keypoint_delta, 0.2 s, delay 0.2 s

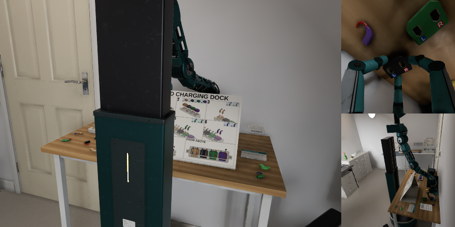R 269 418 1203, 0 100 0, -100 0 0, 50, tips 0 -34 152, 28 16 152, -28 16 152. Base. Camera 446, 1 27 96, 100 -3 0

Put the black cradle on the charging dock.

R500485500482499500519499500t500514495i483490493m517490493 B500500500
